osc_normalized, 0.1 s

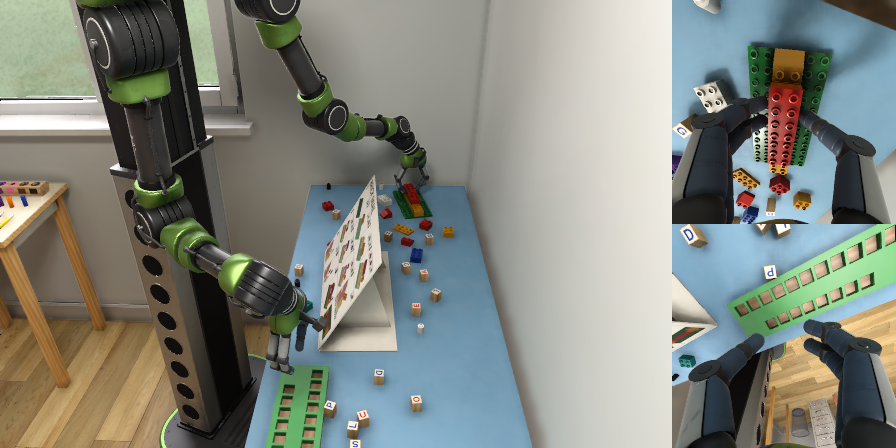R 359 -265 907, 0 0 -100, 0 -100 0, 43, tips 0 -31 145, 12 30 147, -12 30 147. L 299 706 788, -5 -2 -100, 85 52 -5, 34, tips 0 25 145, 12 -25 147, -12 -25 147. Base. Camera 783 -926 1693, -37 77 -53, 91 41 -3

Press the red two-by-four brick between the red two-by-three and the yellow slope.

[0.000, 0.000, 0.000, 0.000, 0.000, 0.000, 0.30, 0.000, 0.000, 0.000, 0.000, 0.000, 0.000, 0.000, 0.000, 0.000, 0.000, 0.000, 0.000, 0.000, 0.000, 0.000, 0.35, 0.000, 0.000, 0.000, 0.000, 0.000, 0.000, 0.000, 0.006, 0.000, 0.000, 0.000, 0.000]
